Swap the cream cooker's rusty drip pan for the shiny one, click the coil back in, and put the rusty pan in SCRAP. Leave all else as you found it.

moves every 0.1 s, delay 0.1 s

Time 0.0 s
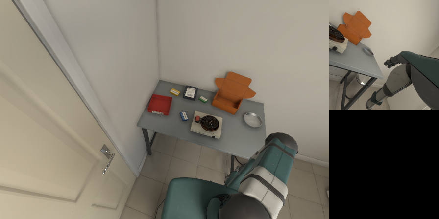C554 R601730300533588534567453557096t515488623i521606624m504606625e613634305

hold
B503500498
B511500491
B523500482
B535499473
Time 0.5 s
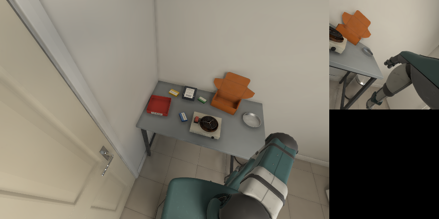C554 R602729301533588535567452556096t515488623i521606624m504606625e614634307

B544499465
B552498460
R501500500 B559498455
B564497451
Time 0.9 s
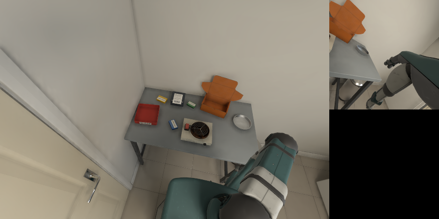C554 R602729301533588535567453556096t515488623i521606624m504606625e614634306

B567497449
B567497449
B565497451
B561497453
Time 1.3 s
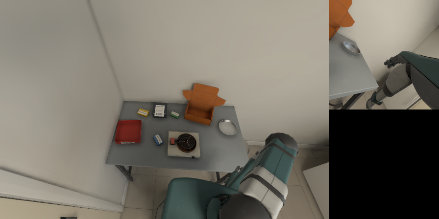C554 R602730300533588534568453557096t515488623i521606624m504606625e613634305

B556497457
B548498464
B540498471
B529499479
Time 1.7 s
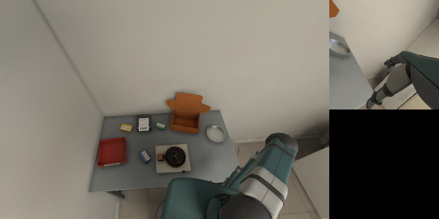C554 R601730300533588534568453557096t515488623i521606624m504606625e613634305

B518499487
hold
hold
hold
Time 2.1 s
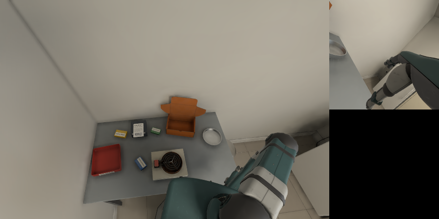C554 R602730300533588534568453557096t515488623i521606624m504606625e613634305

hold
hold
R495500506500498501500t500506501i500494501m500493500 B500500500
R488500511500495503500t500512501i500488501m500488500
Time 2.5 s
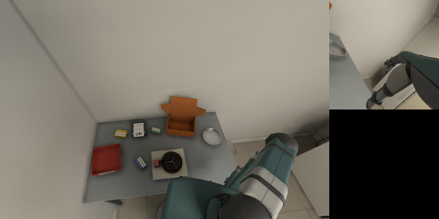C554 R601730301532588535567453557096t515489623i521604625m504605625e612633306

R479501519500491505500t500508501i500493501m500488500
R472502527500488507500t500506500i500495500m500495500
R467502531500486509500t500506501i500497500m500498500
R463502530500485509500t501523501i500485501m500494500
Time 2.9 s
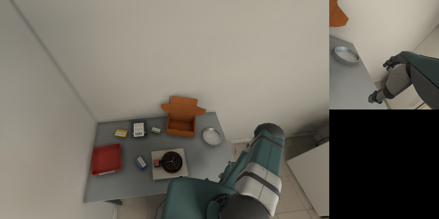C554 R589731311517591539561460568080t515499624i521595626m504595625e600629318

R459502529499485509500t500509501i500496501m500497500
R457502527498485509500t501521499i500487501m500491500
R456502525498485508500t499488499i500507499m500503500
R454502522497485508500m500503500
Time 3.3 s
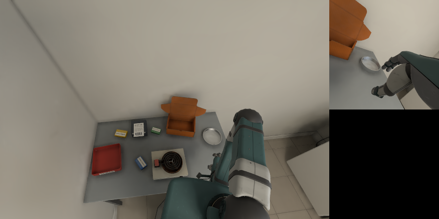C554 R571732323497592538549468581055t516516625i521584627m504588625e579623329

R452502519496486508500
R451502516496486508500t500493499
R450502513496486507500
R449501511495487506500
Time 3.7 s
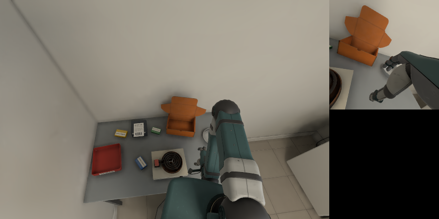C554 R550733330480593530534478591077t515501625i521593625m504593625e557616334

R449502508495487506500
R448502505495487505500
R448502502495488505500
R448502498494488504500
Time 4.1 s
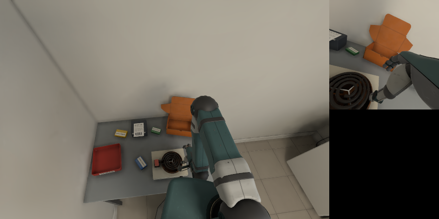C554 R528734332468593518518487598077t515501624i521593625m504593625e535611332

R448501495494488504500
R448501493494489503500
R451501491494489503500
R456501491495491502500
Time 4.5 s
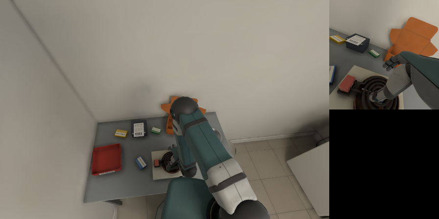C554 R506734329462592504501496600078t515501624i521593625m504593625e516605326

R466501492496493502500
R478501494498495501500
R489500497
hold
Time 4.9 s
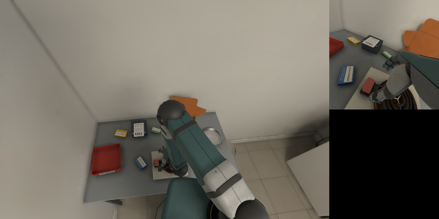C554 R496735326461592498494500600078t515501624i521593625m504593625e508604321

hold
hold
R496508497500499500500t500505500i500495500m500495500
R492516495500498500500
R490523495500497500500t500505500m500495500
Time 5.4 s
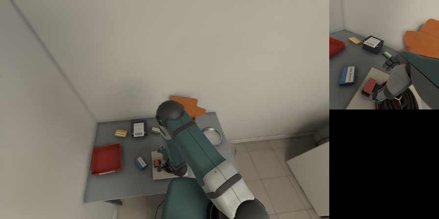C554 R494737326460592497492500600073t515502624i521591625m504591625e506607321

R489525496500497500500t500505500i500495500m500495500
R491521497500498500500t500505500i500495500m500495500
R495515498500499500500m500495500
R498508499500499500500t500504500i500495500m500495500
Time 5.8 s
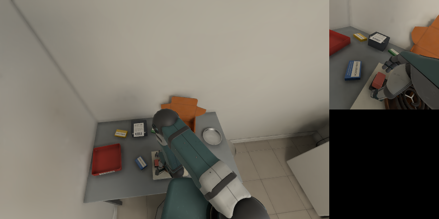C554 R490746324460592495489500599062t515508624i521585625m504585625e503616319

Rt500504500i500495500m500495500
R500500500t500504500i500495500m500495500
Rt500504500i500495500m500495500
Rt500504500i500495500m500495500
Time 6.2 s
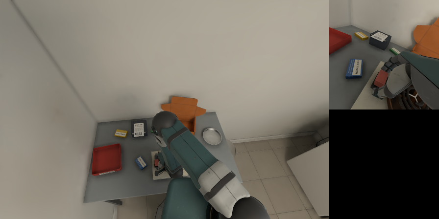C554 R490748324460592495488500599052t515513624i521580625m504579625e503616319

Rt500504500i500495500m500495500
Rt500504500i500495500m500495500
Rt500504500i500495500m500495500
Rt500504500i500499500m500499500
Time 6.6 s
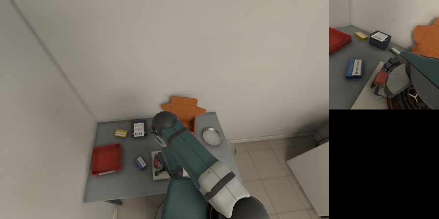C554 R490748324460592495488500599042t515517624i521574626m504574626e503616319

Rt500504500
Rt500504500
Rt500504500
Rt500505500
